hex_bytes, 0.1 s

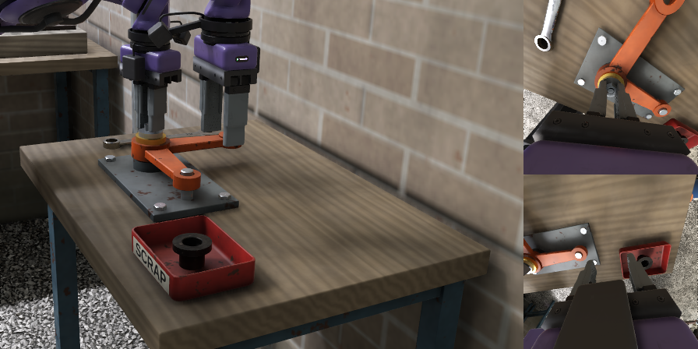R -40 302 963, 0 100 0, 49 0 -87, 58. L -167 358 1168, 0 100 0, 77 0 -63, 18. Base. Camera 450, 2 35 93, 100 -5 0

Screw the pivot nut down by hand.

8008008008008008006128007FF8007F57FDAD0FFF800800800
